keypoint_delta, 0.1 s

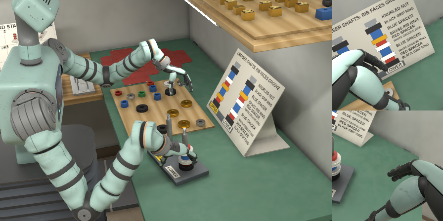R -12 799 1094, -5 94 34, 99 0 14, 81, tips 13 -10 103, 18 89 104, 3 90 105. L 16 757 1500, 11 93 -36, -95 0 -30, 47, tips 13 1 105, 12 -79 106, 6 -37 62. Base. Camera 1765, -3 49 87, 100 6 0

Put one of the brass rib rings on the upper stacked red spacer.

R500500500500500499500500499t500500500 L502537536505499501496499501t500499500i500500500m500500499 B500500500
